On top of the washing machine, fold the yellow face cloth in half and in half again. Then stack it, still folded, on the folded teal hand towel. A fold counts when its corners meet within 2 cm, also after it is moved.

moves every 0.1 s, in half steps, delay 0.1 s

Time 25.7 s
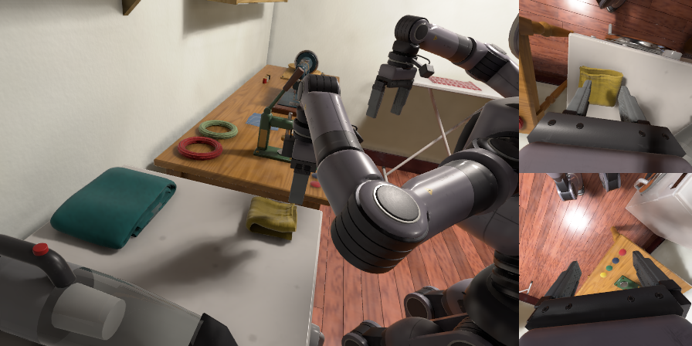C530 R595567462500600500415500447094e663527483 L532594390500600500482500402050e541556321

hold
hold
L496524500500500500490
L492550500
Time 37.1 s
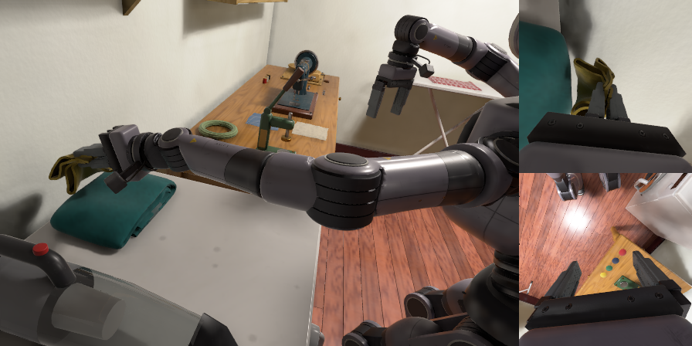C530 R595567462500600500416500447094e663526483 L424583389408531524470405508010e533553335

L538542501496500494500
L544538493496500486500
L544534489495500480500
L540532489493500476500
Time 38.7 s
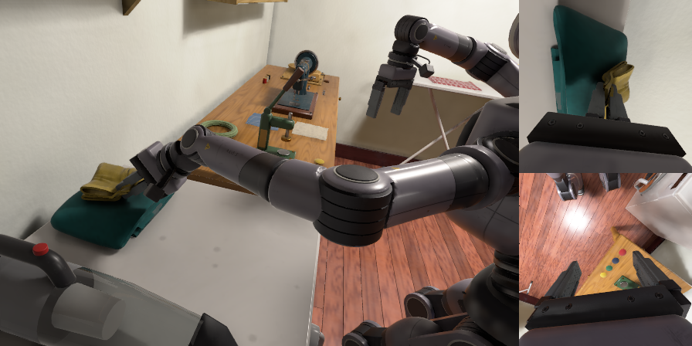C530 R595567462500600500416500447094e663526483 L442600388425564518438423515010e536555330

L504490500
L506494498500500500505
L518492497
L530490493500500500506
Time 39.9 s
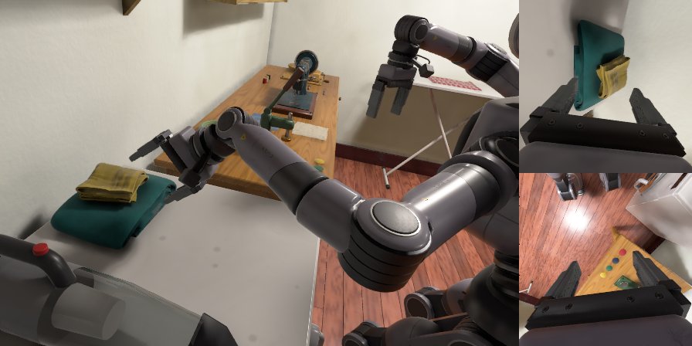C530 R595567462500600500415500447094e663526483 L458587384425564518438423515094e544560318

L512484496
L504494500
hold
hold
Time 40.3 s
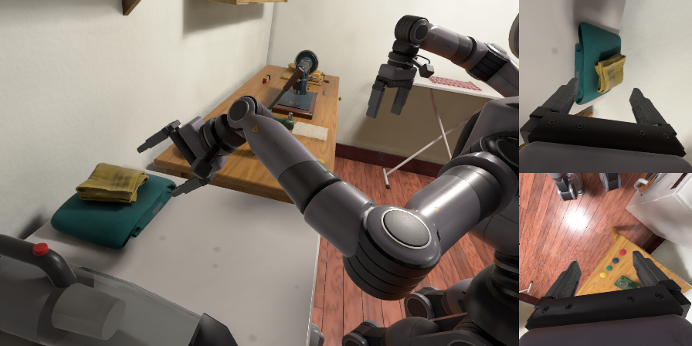C530 R595567462500600500416500447094e663526483 L462583383425564518438423515094e545561316

L490504502498500490490
L478508503495500480475
L468514505493500472500
L466516505493500468460
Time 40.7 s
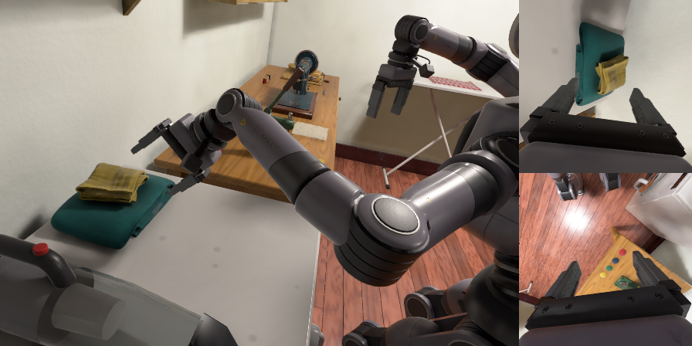C530 R595567462500600500416500447094e663526483 L458584384432571516431430517093e543559319

L464516505491500466500
L464514505491502464485
L462516505491500464500
L464514503493500468491
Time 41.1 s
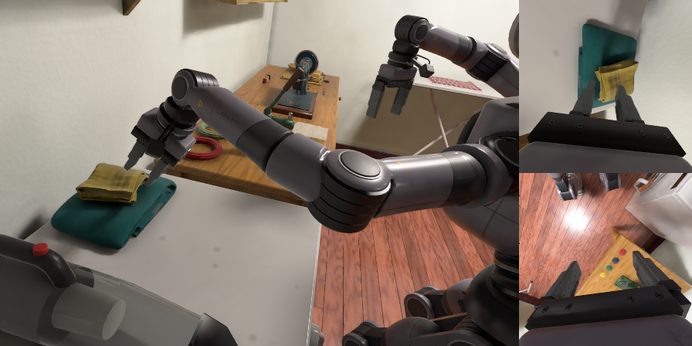C530 R595567462500600500416500447094e663526483 L451588385453587512415451521039e534552333

L470510503493500474500
L476506501495500480500
hold
hold
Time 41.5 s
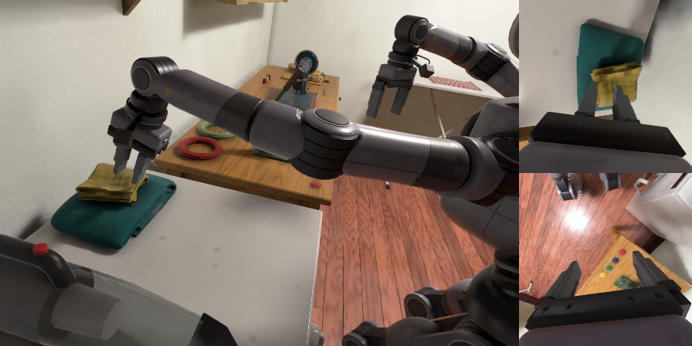C530 R595567462500600500416500447094e663526483 L445591386470595508408469524030e528546353

L498500496500498500500
hold
hold
L502506494500500500470
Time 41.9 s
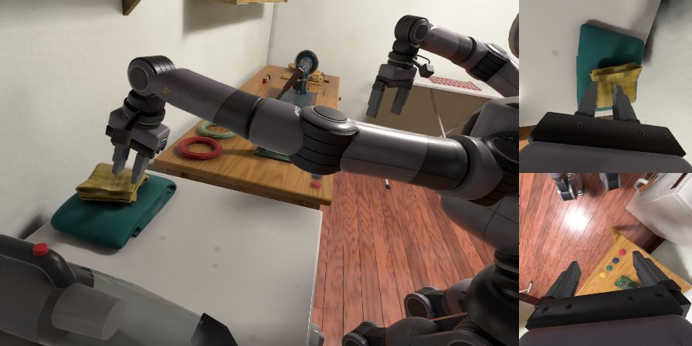C530 R595567462500600500415500447094e663526483 L445591386470595508408469523030e528546356

L506510490
L506514490
L506516494
L504524496
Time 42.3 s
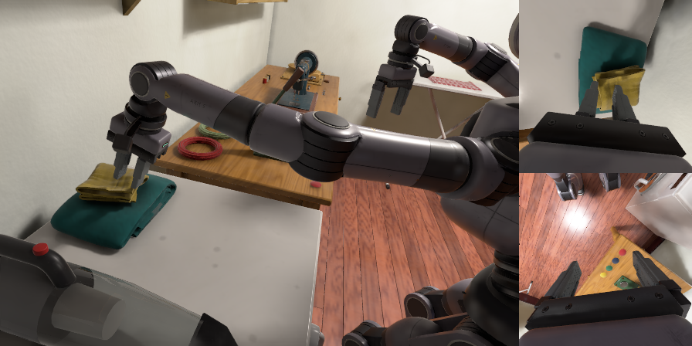C530 R595567462500600500415500447094e663526483 L446593385470595508408469523012e529547353

L502528498
L502532498e502504490
L500534498
L500534500
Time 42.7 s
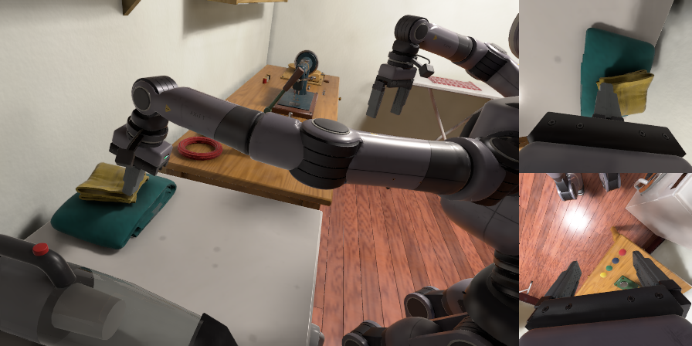C530 R595567462500600500416500447094e663526483 L447598384470595507408469523000e529549350

L500530502
L500520500
hold
hold
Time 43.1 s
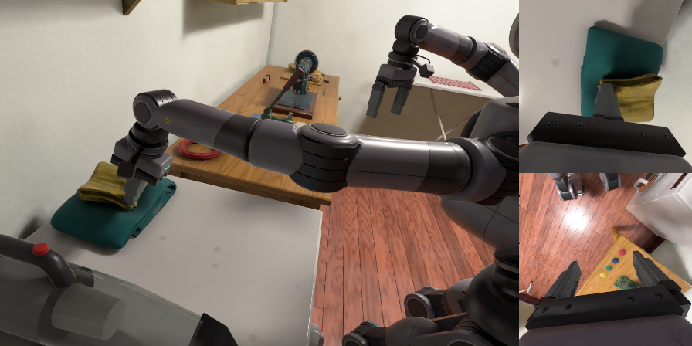C530 R595567462500600500416500447094e663526483 L447604384470595508408469523000e529550350

hold
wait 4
L500484500
L500466500
L502456500
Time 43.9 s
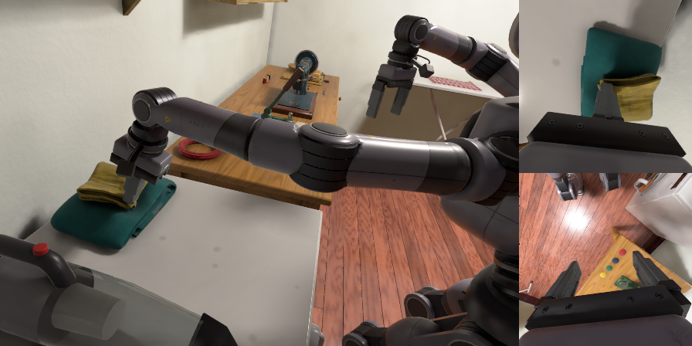C530 R595567462500600500415500447094e663526483 L446602384470595508408469523000e529550350

L504454500500500502516
L512454498502500504500
L522454495502500508540
L538454489504500514540
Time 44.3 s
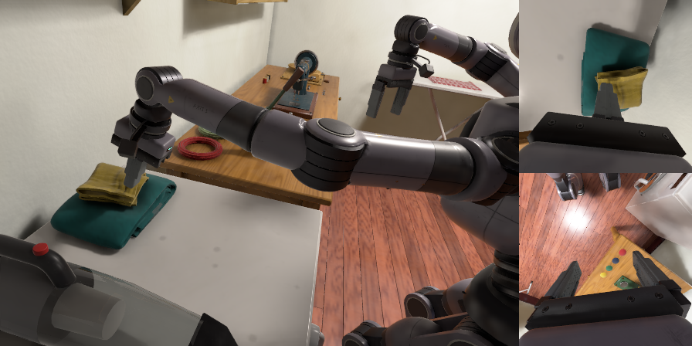C530 R595567462500600500415500447094e663526483 L448592384468594508408467523000e529548348

L550456488505500520540
L546464489505500518530
L534474493504500514500
L518486497
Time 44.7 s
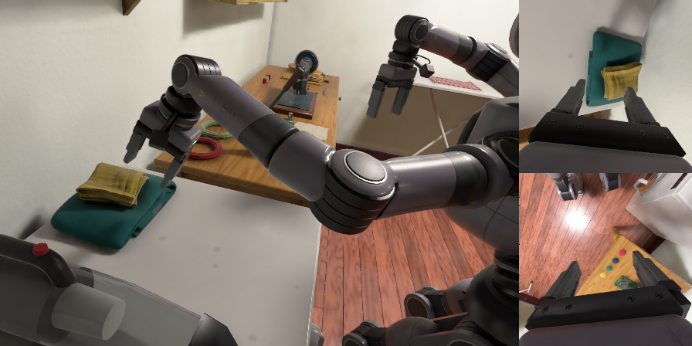C530 R595567462500600500415500447094e663526483 L457583382456589511413455522070e535552332

hold
hold
hold
hold
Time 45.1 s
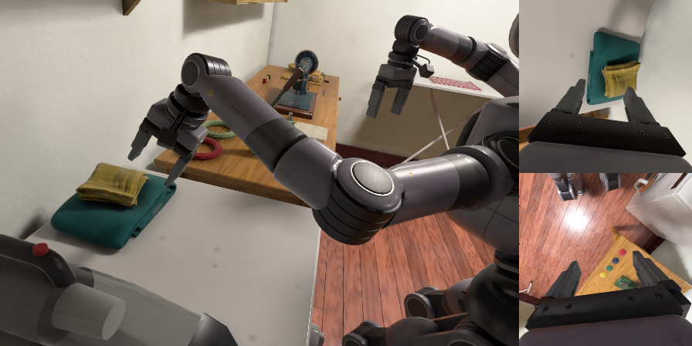C530 R595567462500600500416500446094e663526483 L459582381454588512414453521070e536553329

hold
hold
hold
hold
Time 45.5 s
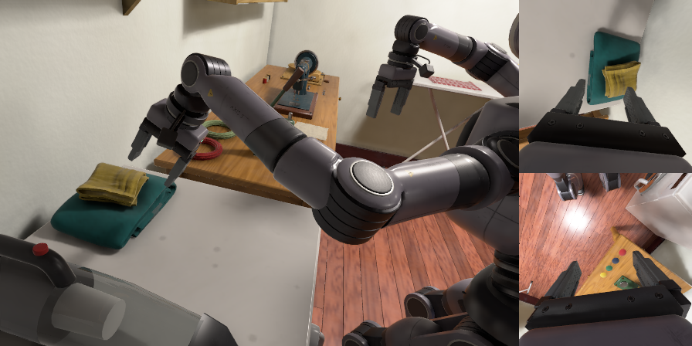C530 R595567462500600500416500446094e663526483 L459582381454588512414453521070e536553329

hold
hold
hold
hold
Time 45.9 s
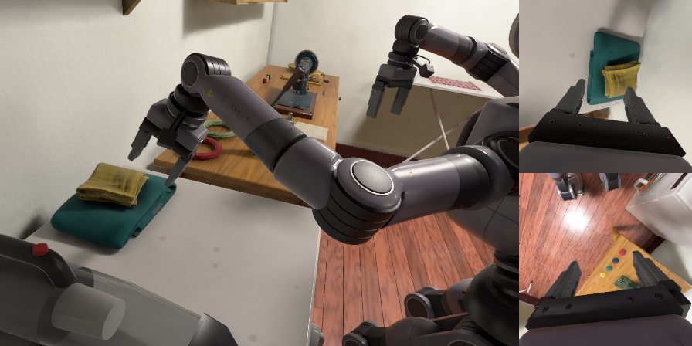C530 R595567462500600500416500446094e663526483 L459582381454588512414453521070e536553329

done
